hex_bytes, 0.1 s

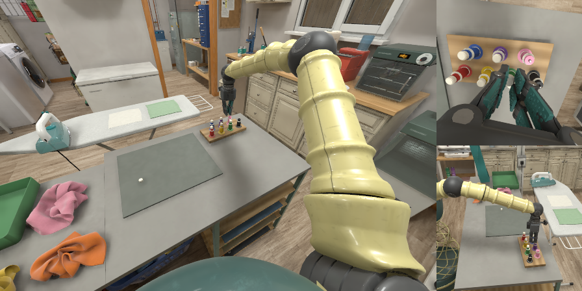R 57 480 896, 0 100 0, 95 0 33, 13. Base. Camera 626, 0 65 76, 100 0 0

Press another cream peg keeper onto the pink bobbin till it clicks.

87587C802800800800FFF800800800
